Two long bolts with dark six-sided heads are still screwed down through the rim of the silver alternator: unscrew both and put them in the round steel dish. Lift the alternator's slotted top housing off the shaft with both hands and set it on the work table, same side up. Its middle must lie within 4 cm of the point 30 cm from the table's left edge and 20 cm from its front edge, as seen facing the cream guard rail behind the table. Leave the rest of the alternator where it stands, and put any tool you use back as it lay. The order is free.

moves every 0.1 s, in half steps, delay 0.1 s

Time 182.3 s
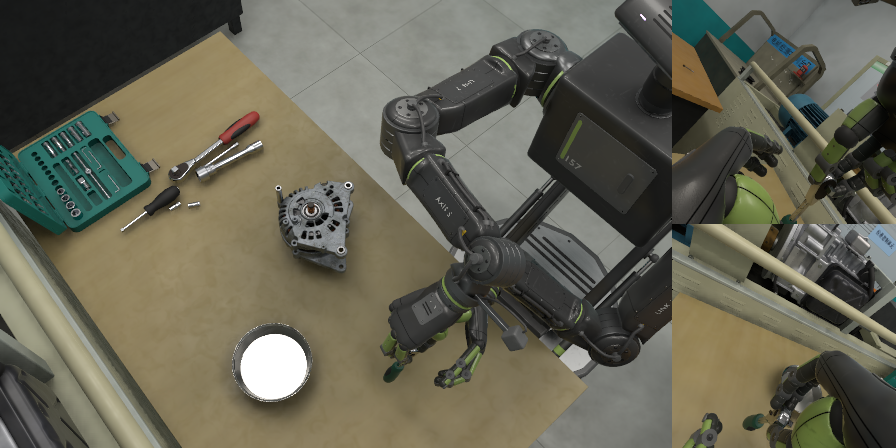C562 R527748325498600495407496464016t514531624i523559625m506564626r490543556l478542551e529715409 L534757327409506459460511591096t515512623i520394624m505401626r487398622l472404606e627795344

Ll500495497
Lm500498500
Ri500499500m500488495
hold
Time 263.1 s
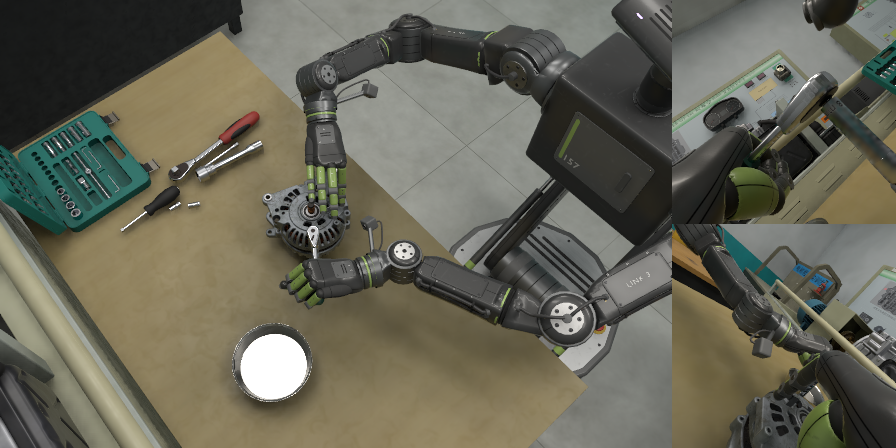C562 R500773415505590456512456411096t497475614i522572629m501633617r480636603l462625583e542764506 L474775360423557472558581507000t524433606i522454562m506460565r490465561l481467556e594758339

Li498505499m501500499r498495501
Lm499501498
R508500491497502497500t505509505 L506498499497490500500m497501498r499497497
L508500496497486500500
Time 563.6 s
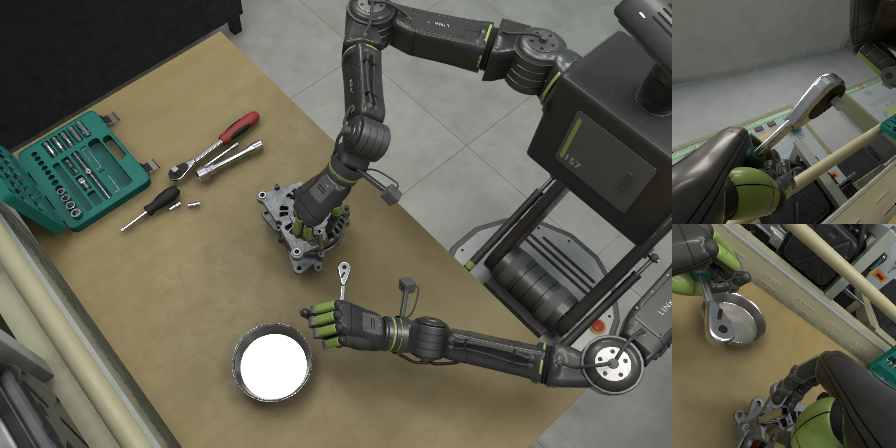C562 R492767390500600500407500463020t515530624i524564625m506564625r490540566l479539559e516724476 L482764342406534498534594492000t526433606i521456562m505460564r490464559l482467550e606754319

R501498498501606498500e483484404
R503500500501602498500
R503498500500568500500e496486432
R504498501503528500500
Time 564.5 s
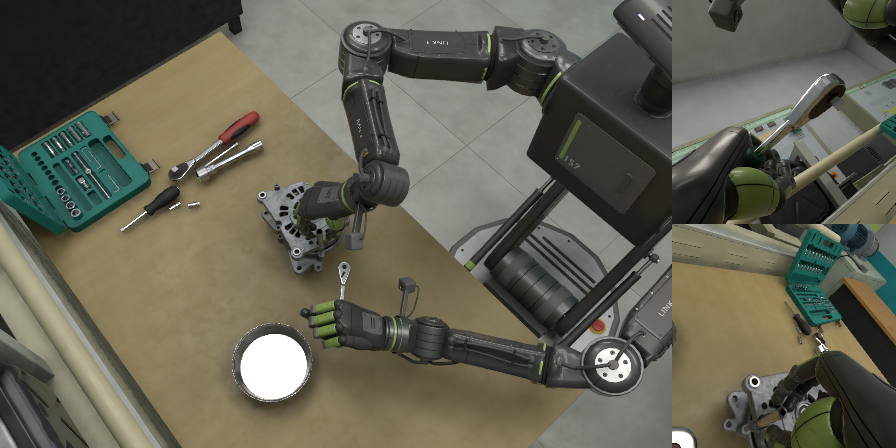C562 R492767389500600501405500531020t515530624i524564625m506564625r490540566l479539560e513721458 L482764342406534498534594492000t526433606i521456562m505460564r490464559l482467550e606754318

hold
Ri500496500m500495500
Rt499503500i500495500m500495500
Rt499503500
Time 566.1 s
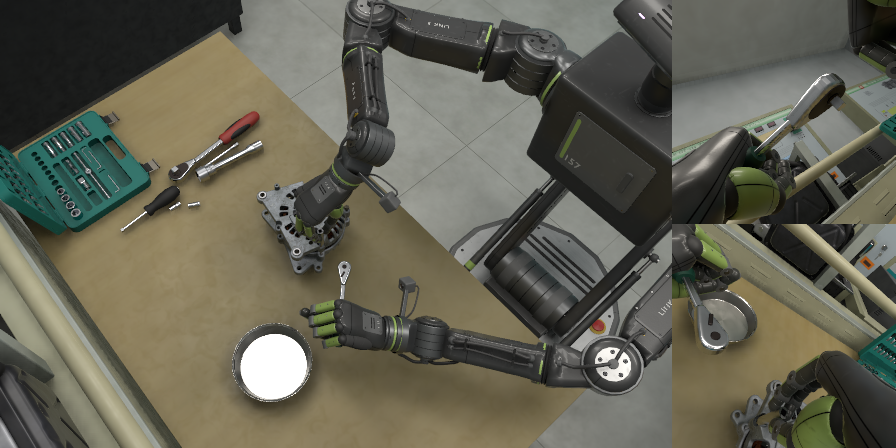C562 R492768390500600502421501439003t515537624i524555626m507554625r490540559l479540553e517724481 L482764342406534498534594492000t526433606i521456562m505460564r490464559l482467550e606754318

R500496500500406500500t501506498i499496498m499497498
R500496500499412502500m499497499r499501498l500501499e506504512
R500498500499416502500l500501499
R500496500500416500500t501508498m500497499r500501499
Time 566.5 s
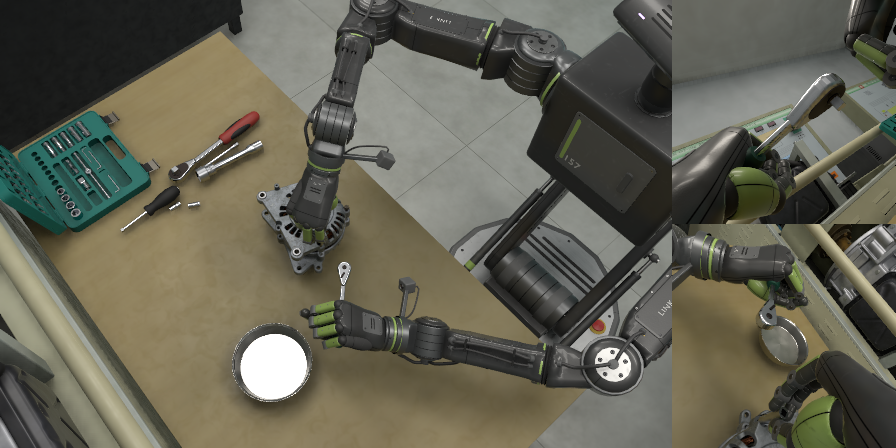C562 R492767390500600501476501403003t515537624i524556625m506554625r490541557l478541551e519725484 L482764342406534498534594492000t526433606i521456562m505460564r490464559l482467550e606754318

R500498500503412500500t501509497i499495498r500502499
R500500500502404501500m500496498e481524435
R501500498502396501500
R501500498502392501500t501508498
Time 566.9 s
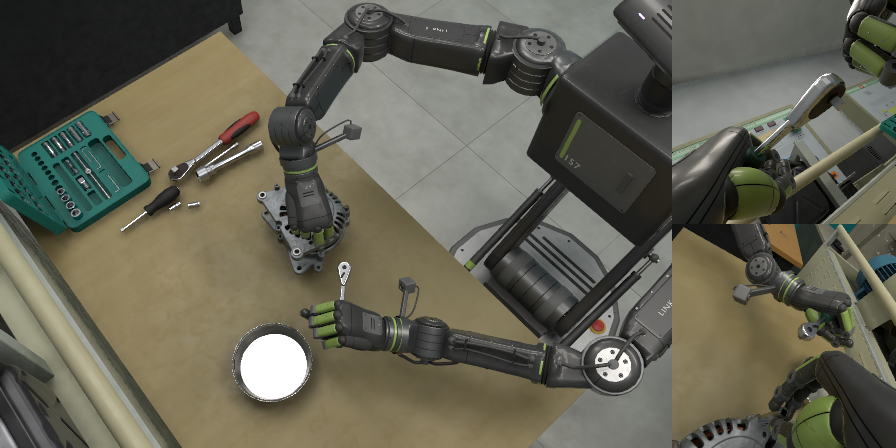C562 R491767390500600501545501411002t515538623i524556625m506553624r490543556l478542551e515729472 L482764342406534498534594492000t526433606i521456562m505460564r490464559l482467550e606754318

R501498498502392501500e485490389
R503498500503392500500
R503498500504408501500m500497499
R504498501502450501500t501507498i499496499m500498499
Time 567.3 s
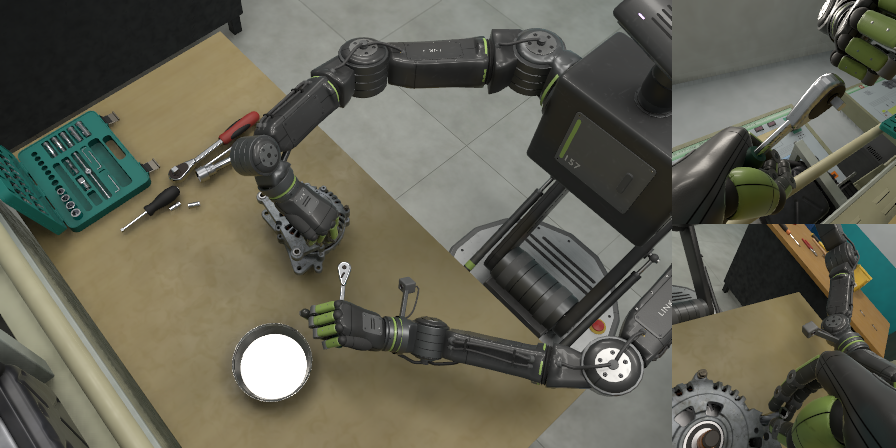C562 R491767389501600500594499466002t515537624i524555625m506553624r490543556l478542551e513728449 L482764341406534498534594492000t526433606i521456562m505460564r490464559l482467550e606754318

Rt501505498
R502498504t501503499i499497500m500499500r500500501
R502498501502500501500t500502499i499498499r500499502l501500502
Ri499497499m500500501r500499503l501499503
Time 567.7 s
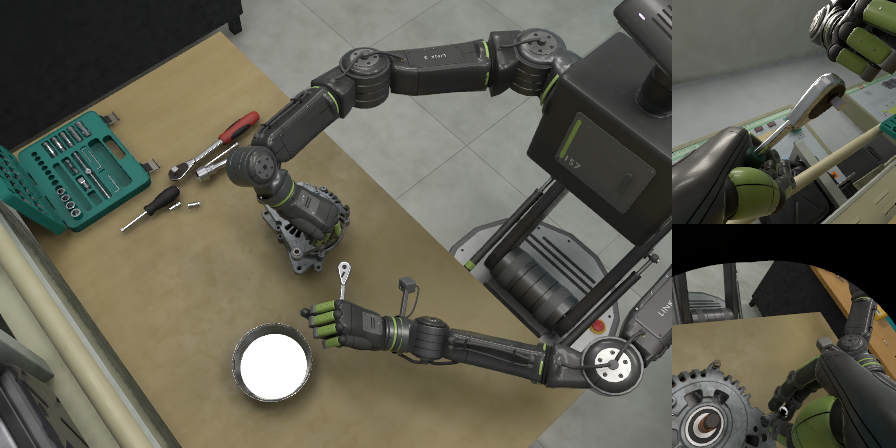C562 R491767389500600500596499472003t515537624i524556626m506554625r490543557l478541551e513727448 L482764342406534498534594492000t526433606i521456562m505460564r490464559l482467550e606754319

R504498498502500501500m500499500
R503498500r500499502
hold
hold
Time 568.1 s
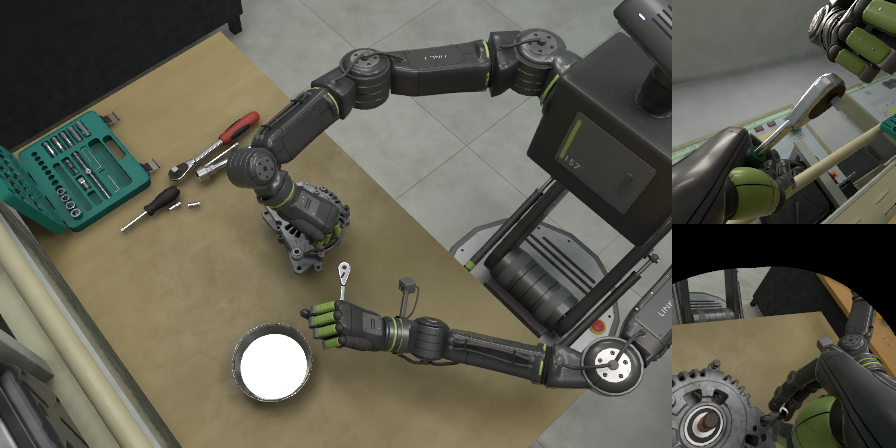C562 R491767389500600500596500472004t514536624i524555625m506554625r490541560l479540554e513727447 L482764341406534498534594492000t526433606i521456562m505460564r490464559l482467550e606754318

R503498500500504500500i500498499l500500501
R503496500500514500500t500501500i500499500m500499500l500500501
R504496501500548500500t500499500i500501500m500501500l500500499e497504554
R503498503499584502500t500497500i500503500m500503500l500500499
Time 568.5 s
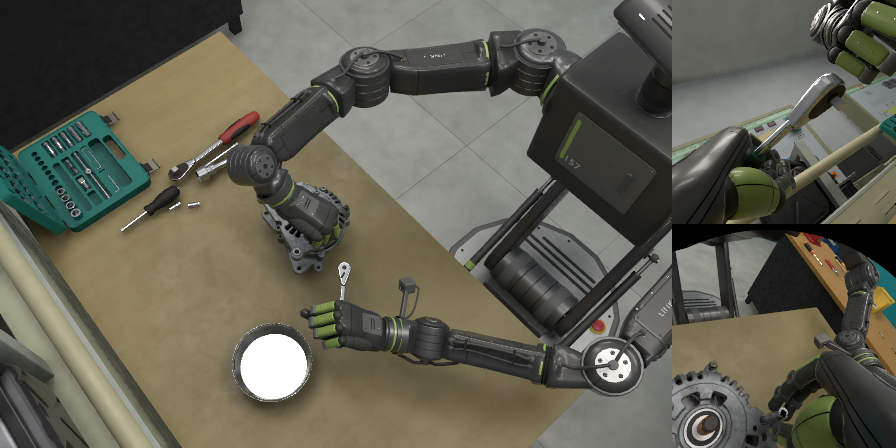C562 R491767389500600501590500457005t514535624i524556625m506554625r490541560l478540554e513728452 L482764341406534498534594492000t526433606i521456562m505460564r490464559l482467550e606754319

R503498503497604500500t500495500i500505500m500506500
R504496501497606500500t500493500i500508500m500511500r500500502l500500502e512498608
R506494499497604500500t501496500m500508500r500499503
R506494499496602499500m500504500r500498503
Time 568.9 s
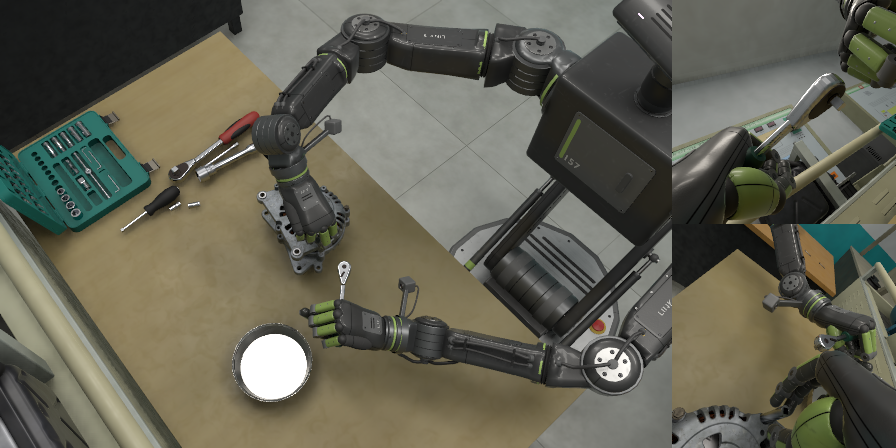C562 R491767390499600502535502407019t514529624i524563625m506564625r490541562l478540555e515728475 L482764342406534498534594492000t526433606i521456562m505460564r490464559l482467550e606754318

R507494498496596499500r500499503l500500502
R507494498496590499500
R507496498497588500500r500500502l500500502
R506496499497588500500r500500502
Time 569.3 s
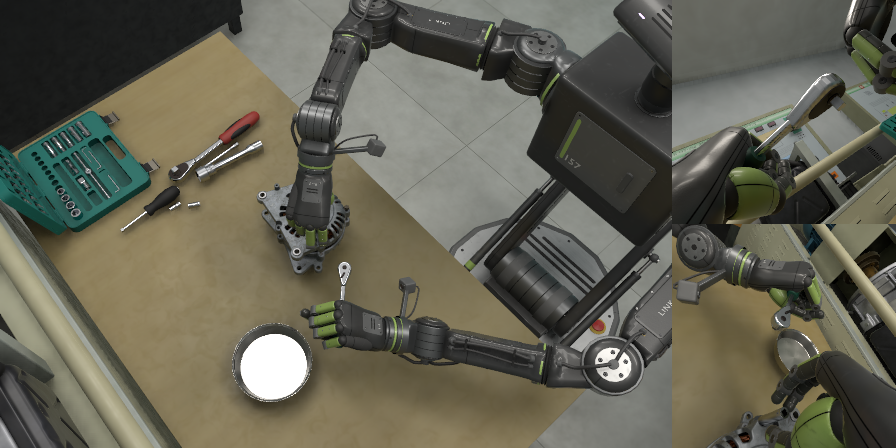C562 R492767390500600501468501405020t515529624i524565625m506564625r490540565l478540557e519726484 L482764341406534498534594492000t526433606i521456562m505460564r490464559l482467550e606754318

R504496498497590500500l500500501
R503498500498596499500r500501501l501499502
R501498498498602499500
R503498497498606499500
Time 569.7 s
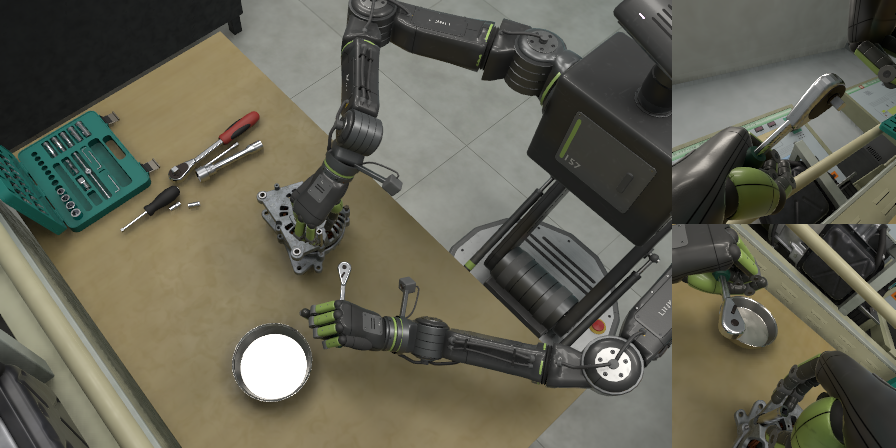C562 R492767390500600500414500449020t515529624i524565625m506564625r490540566l479539559e517725479 L482764342406534498534594492000t526433606i521456562m505460564r490464559l482467550e606754319

R503498497500606500500
R501500498501606498500e484486399
R503500500501598498500e491478410
R503496500500560500500
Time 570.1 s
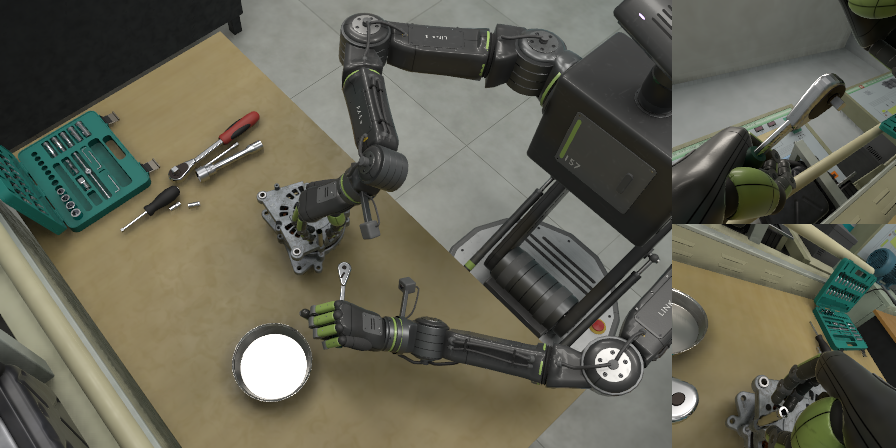C562 R491767389500600500403500522020t515529624i524565625m506564625r490540566l479539560e513722460 L482764341406534498534594492000t526433606i521456562m505460564r490464559l482467550e606754319

hold
R503498503
R504498501503500500500
hold
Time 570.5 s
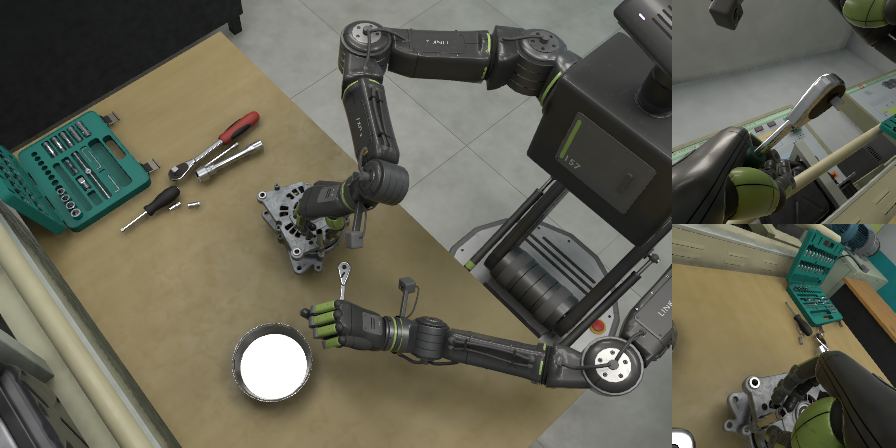C562 R491767390500600500405500531020t515529624i524565625m506564625r490540566l479539560e513721458 L482764342406534498534594492000t526433606i521456562m505460564r490464559l482467550e606754319

hold
R503488500
R502478501e502482501
R503472503e503472503
